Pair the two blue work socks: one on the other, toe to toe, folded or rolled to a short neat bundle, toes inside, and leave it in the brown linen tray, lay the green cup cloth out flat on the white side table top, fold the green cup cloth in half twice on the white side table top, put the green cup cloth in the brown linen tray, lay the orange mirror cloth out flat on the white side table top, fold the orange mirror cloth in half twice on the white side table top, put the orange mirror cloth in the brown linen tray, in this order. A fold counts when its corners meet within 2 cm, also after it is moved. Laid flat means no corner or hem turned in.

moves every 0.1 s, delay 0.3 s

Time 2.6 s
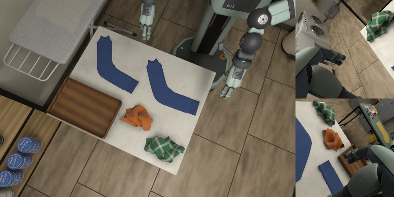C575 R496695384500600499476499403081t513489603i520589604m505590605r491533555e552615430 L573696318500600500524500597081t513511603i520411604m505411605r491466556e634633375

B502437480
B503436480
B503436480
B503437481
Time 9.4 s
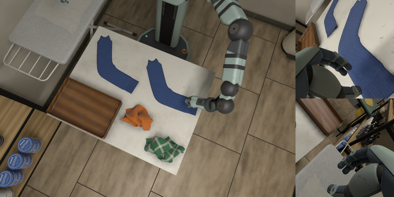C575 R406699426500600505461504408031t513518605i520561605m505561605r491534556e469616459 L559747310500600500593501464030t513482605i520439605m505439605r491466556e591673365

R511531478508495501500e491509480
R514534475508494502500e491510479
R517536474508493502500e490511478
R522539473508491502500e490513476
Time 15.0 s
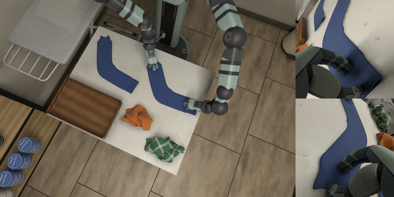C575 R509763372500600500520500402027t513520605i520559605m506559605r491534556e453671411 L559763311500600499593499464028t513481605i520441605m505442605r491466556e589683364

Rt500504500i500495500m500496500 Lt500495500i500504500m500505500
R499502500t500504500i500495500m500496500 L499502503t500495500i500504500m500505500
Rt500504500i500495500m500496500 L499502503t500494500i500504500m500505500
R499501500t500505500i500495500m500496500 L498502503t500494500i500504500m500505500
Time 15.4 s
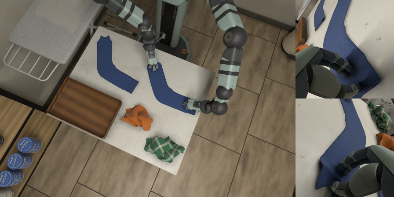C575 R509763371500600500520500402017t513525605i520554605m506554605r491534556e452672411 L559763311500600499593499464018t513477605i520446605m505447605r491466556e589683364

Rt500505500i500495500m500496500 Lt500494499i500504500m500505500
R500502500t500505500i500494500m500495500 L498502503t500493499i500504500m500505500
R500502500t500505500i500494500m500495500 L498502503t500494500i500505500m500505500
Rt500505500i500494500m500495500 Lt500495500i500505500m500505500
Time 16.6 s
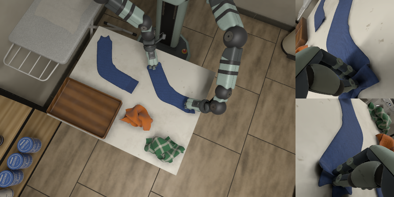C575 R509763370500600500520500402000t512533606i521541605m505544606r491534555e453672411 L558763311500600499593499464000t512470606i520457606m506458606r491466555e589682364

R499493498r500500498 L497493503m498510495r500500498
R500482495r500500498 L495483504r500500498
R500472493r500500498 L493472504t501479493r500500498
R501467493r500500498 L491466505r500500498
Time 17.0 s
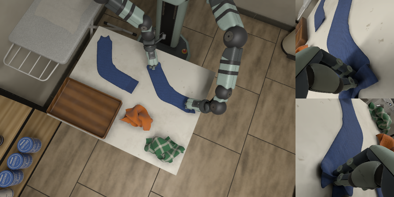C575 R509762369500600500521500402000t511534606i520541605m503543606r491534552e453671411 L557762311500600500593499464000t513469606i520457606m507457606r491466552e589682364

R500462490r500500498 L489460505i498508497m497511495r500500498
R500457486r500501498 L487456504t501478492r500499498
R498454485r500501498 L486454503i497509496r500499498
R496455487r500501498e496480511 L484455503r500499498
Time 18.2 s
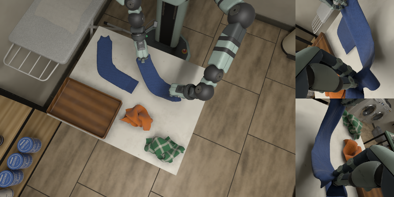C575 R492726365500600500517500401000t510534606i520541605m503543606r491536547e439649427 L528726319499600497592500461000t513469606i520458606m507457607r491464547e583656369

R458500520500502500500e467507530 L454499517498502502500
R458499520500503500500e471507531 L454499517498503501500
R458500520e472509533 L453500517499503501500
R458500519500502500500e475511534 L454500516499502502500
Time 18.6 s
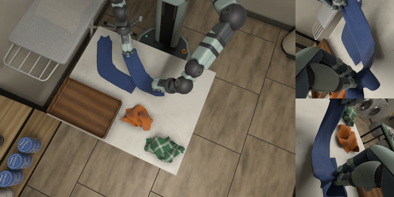C575 R474726372500600500514500401000t510534606i520541605m503543606r491536547e424651439 L509726325497600496591500457000t513469606i520458606m507457607r491464547e575656368

R458500518500503501500e476512536 L454499516498502502500
R459500519501503501500 L455499516498503501500
R459499519501503500500 L455499516498503501500
R459499519500503500500 L456500516499502501500
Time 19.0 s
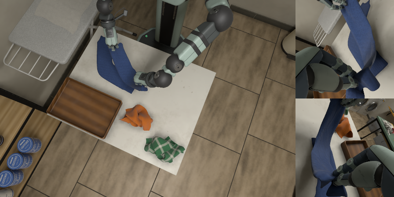C575 R456726380500600500510500400000t510534606i520541605m503543606r491536547e413655455 L489726332496600494589501454000t513469606i520458606m507457607r491464547e563658368

R460499518 L456499516499502502500
R462500518500502501500 L459500515499503502500
R469500514 L467499513
R479499510500502500500 L477500509499501501500
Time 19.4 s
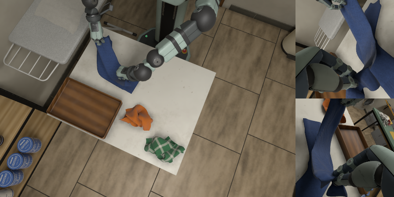C575 R439726388500600500506500400000t510534606i520541605m503543606r491536547e406661471 L470726338494600492587501451000t513469606i520458606m507457607r491464547e549661370

R490499505 L489499505
R498499502
hold
hold
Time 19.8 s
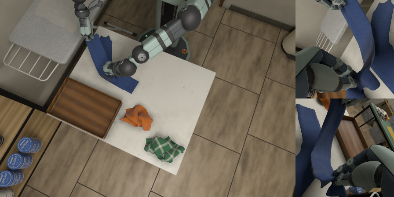C575 R428726392500600500504500400000t510534606i520541605m503543606r491536547e404665480 L458726342493599491586502449000t513469606i520458606m507457607r491464547e539664373

hold
hold
R502499501 L502499501
R503498500 L503499501
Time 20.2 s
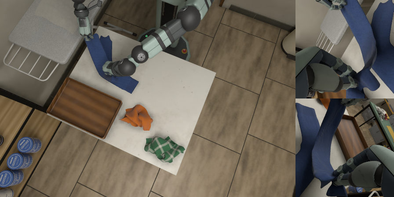C575 R428726392500600500504500400000t510534606i520541605m503543606r491536547e404665480 L459726342493599491586502449000t513469606i520458606m507457607r491464547e540664373

hold
L503499501
hold
hold
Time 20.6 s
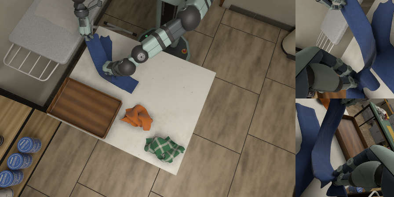C575 R429726392500600500503500400000t510534606i520541605m503543606r491536547e404665479 L459726342493599491586502449000t513469606i520458606m507457607r491464547e540664373

hold
R501511501 L502511501
R502523502 L502523501
R504532505501500499500 L505533501501500499500
R506535509502500498500 L509535502502500498500
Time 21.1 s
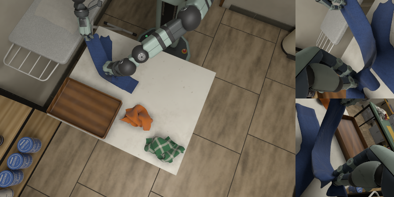C575 R429726392500600500504500400000t510534606i520541605m503543606r491536547e404665479 L459726342493599491586502449000t513469606i520458606m507457607r491464547e540665373

R508533514503500497500 L514532503502500497500
R510529517503500496500e496517504 L518529503503500497500
R511528519503500496500 L520528503504500497500
R511527519503500496500 L519527502504500497500
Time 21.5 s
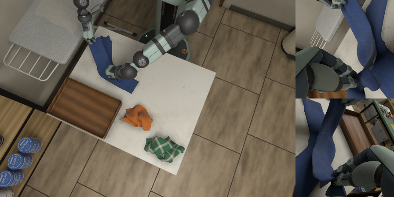C575 R430740394502600502504502400000t510534606i520541605m503543606r491536547e403670479 L461740343495600493586501449000t513469606i520458606m507457607r491464547e540671371

R510524516 L516525502
R508520513500500500500 L513520501502500499500
R507517511498500503500 L512517501
R506515509497500504500 L510515501
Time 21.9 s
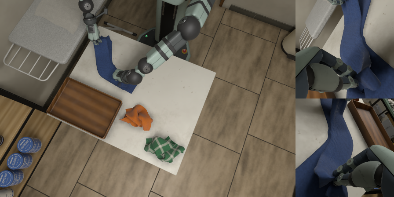C575 R434752402508599506504506400000t510534606i520541605m503543606r491536547e401677482 L468752343500600498586499449000t513469606i520458606m507457607r491464547e542676369

R505514508496500505500 L508515502
R505513507496500505500 L507513501
R503508504497500503500 L505508501
hold
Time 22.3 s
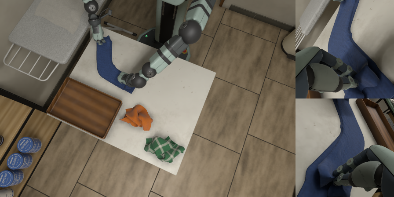C575 R436759406504600503504503400000t510534606i520541605m503543606r491536547e401680483 L473760344500600499586500449000t513469606i520458606m507457607r491464547e544680367

hold
hold
R501491495499500500500
R502481488498500500500
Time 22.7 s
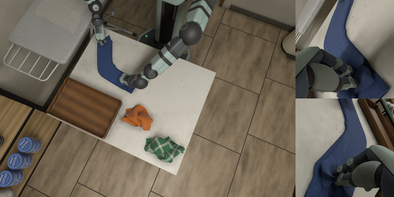C575 R437762407500600500504500400000t510534606i520541605m503543606r491536547e401682484 L474762344500600499586500449000t513469606i520458606m507458607r491464547e544681367

R502471481496500500500
R502466476495500500500
R502465473496499500500
R504468471499497500500
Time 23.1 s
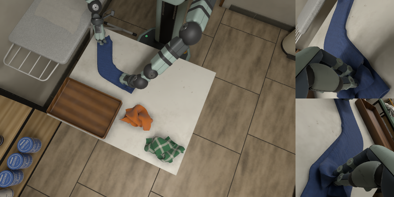C575 R437757404500600498504498400000t510534606i520541605m503543606r491536547e401679482 L474762344500600499586500449000t513469606i520458606m507458607r491464547e544681367

R506475467503493500500
R507482463506490501500e510480457
R509490462509488502500
R510498464511487502500
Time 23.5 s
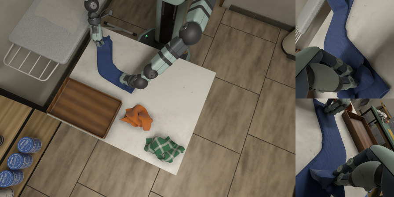C575 R438744392500600494507494400000t510534606i520541605m503543606r491536547e403670473 L474762344500600499586500449000t513469606i520458606m507458607r491464547e544681367

R511505467511487503500
R512510470511487503500
R514516474511487504500
R514520476511487505500
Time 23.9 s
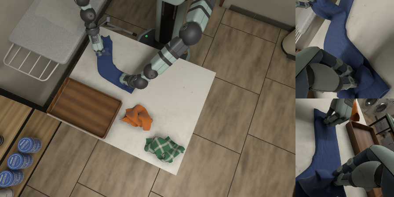C575 R441741377498600508524508403000t510534606i520541605m503543606r491536547e410663452 L474762344500600499586500449000t513469606i520458606m507458607r491464547e544681367

R514523478510488505500
R513523481509489504500
R510521487506492503500
R506517492503496502500
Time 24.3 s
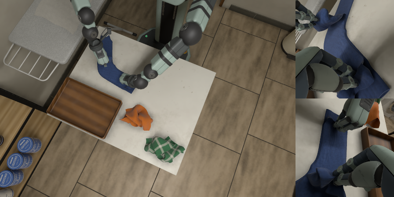C575 R446748366489597523541526412000t510534606i520541605m503543606r491536547e422665432 L474762344500600499586500449000t513469606i520458606m507458607r491464547e544680367

R503516497 L502501501500500499500
R502513498
R501508499
hold
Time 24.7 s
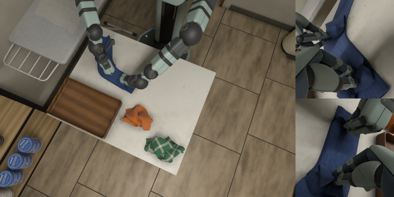C575 R449757361483594530548534419000t510535606i520541605m503543606r491536547e430669423 L474762344500600499586500449000t513469606i520458606m507458607r491464547e544680367

R501500501
hold
hold
R500499502t504519494i498492497m502492496
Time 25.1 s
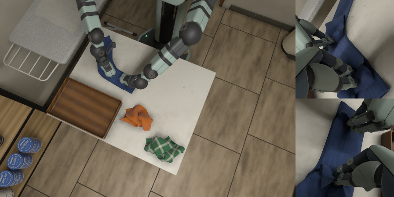C575 R450760360483594529548534419000t510534606i520541605m503543606r491536547e430671423 L474762344500600499586499449000t513469606i520458606m507458607r491464547e544680367

R499498504t503509497i500500499m502498498r500499503
R498498504t502495499i501510501m502507499r500500505
R499498504t501490499i500511500m501511499r500500506
R499498503t501487498i500514500m500511499r500499505
R499498503i499510499m500507500
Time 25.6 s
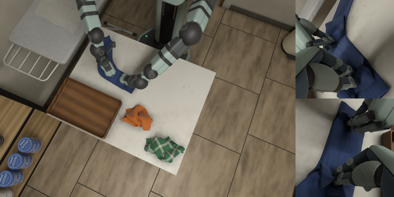C575 R449759361483594529548534419000t511535606i520541605m505545606r491535549e429670424 L474762344500600499586499449000t513469606i520458606m507458607r491464547e544680367

Rt500496500i499505500m500502500r500499502
R500499502
hold
hold
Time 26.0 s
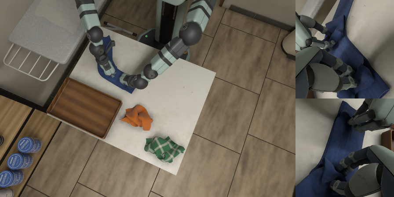C575 R449759362483594529548534419020t512523604i520556605m505556605r492534554e429670424 L474762344500600499586499449000t513469606i520458606m507458607r491464547e544680367

hold
R504495495t500497500i500503500m500503500
R507488491t500494500i500505500m500506500
R505476495t500495500m500505500e504492500
R500468506499502500500
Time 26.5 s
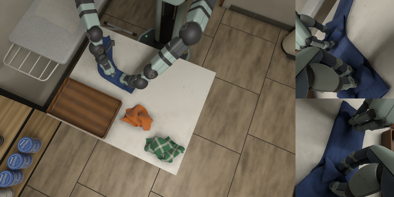C575 R449759362483594529548534419020t512523605i519556605m505556605r492534555e429669424 L474762344500600499586499449000t513469606i520458606m507458607r491464547e544680367

R493475526495507498500
R488489545492512496500
R485500555491515496500
R485504556490515496500
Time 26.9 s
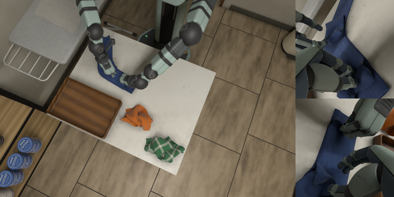C575 R450749362484594528546533418030t512518605i520561605m505561605r492534555e425664430 L474762343500600500586500448000t513469606i520458606m507458607r491464547e544680367

R486506557490515496500
R487505557490515497500e470520569
R488505556490515498500e478527570
R488505553491514499500
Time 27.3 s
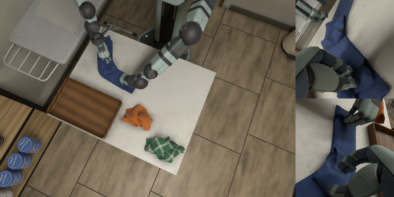C575 R443749383494598517529518406031t512518605i520561605m505561605r492534555e408666456 L474762343500600499586499449000t513469606i520458606m507458607r491464547e544681367

R491504541493511499500
R495502528495508499500
R498501514498504500500
hold
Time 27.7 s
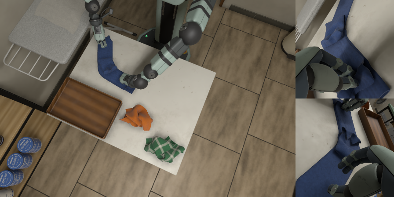C575 R438751405499600503509503400031t512518605i520561605m505561605r492534555e401677485 L474762344501600499586499449000t513469606i520458606m507458607r491464547e544681367

R501500500
hold
hold
hold
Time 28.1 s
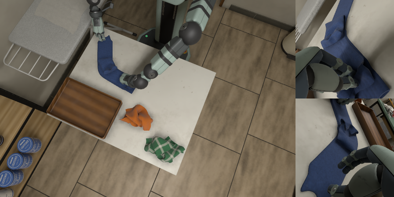C575 R437752410500600500504500400031t512518605i520561605m505561605r492534555e402680491 L474762344500600499586499449000t513469606i520458606m507458607r491464547e544681367

R501507500
R501515499
R501517499
R501515499
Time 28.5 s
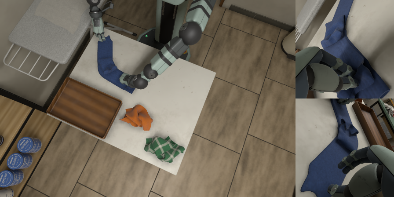C575 R437753410500600500504500400031t512518605i520561605m505561605r492534555e402680490 L474762344500600499586499449000t513469606i520458606m507458607r491464547e544681367

R501512500
R501511501
R501510501
R501509501
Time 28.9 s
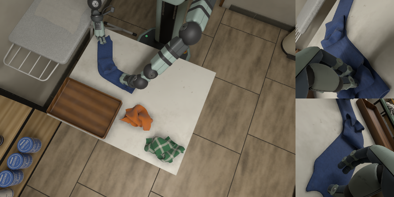C575 R437760410500600500504500400031t512518605i520561605m505561605r492534555e401682488 L474762344501600499586499449000t513469606i520458606m507458607r491464547e544681367

hold
hold
R501501501i501501500
hold
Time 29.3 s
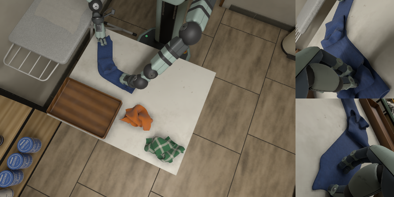C575 R437763410500600500504500400030t512518605i519560605m505561605r492534555e401683488 L474762344500600499586499449000t513469606i520458606m507458607r491464547e544681367

hold
R502501500t500504500i500498501m500498501
R502501499t500506500i500496500m500496500
Ri500495500m500496500
R501501500t500505500i500495500m500495500
R501501500t500505500i500495500m500496500
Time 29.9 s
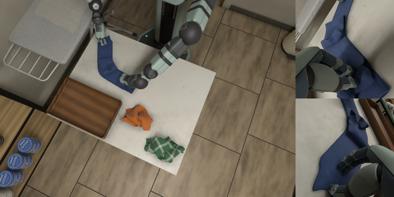C575 R437763409500600499504499400026t512521605i520559605m505559605r492534555e401683487 L474762344500600499586499449000t513469606i520458606m507458607r491464547e544681367

R501501499i500495500m500496500
Rt500505500i500495500m500495500
R501501500t500505500i500495500
R501501500t500505500i500495500m500495500
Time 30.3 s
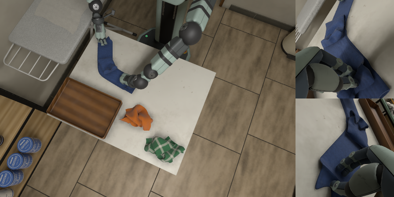C575 R437763409500600500504500400015t512526605i520553605m505554605r492534555e401682486 L474762344500600499586499449000t513469606i520458606m507458607r491464547e544681367

R501501500t500505500i500494500m500495500
R501501500t500505500i500494500m500495500
R501501500t500506500i500494500m500495500
Rt500506500i500493499m500495500
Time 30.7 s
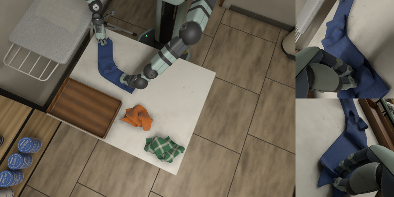C575 R437763408500600500504500400004t513532605i520548606m505548605r492534555e401682485 L474762344500600499586499449000t513469606i520458606m507458607r491464547e544681367

Rt500508499i500493498m500494500
Rt500505498m500493499
Rt500509498i498496499m499497499
Rt501517495i497494498m499495497r500500499
